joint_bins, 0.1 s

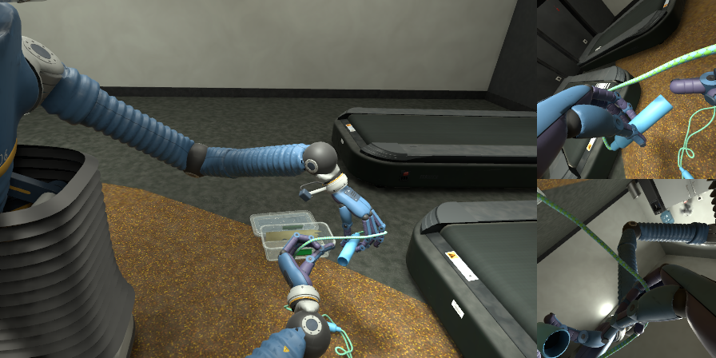R joints 54 31 -39 96 -37 49 -6, 790 -7 480, 65 73 22, -76 64 13, 10, tips 15 5 143, 19 32 126, 5 28 113, -9 24 107. L joints 74 23 -45 94 41 -71 11, 894 38 434, 5 -4 -100, -82 57 -6, 24, tips 18 -28 145, 27 -67 142, 7 -67 142, -10 -105 138. Torso joints 23. Camera 586 -653 1001, 11 87 -47, 99 -11 4

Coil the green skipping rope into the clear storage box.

130 125 125 129 125 123 129 21 128 128 128 128 128 128 128 128 128 128 128 128 132 122 125 125 124 129 132 20 128 128 128 128 128 128 128 128 128 128 128 128 128
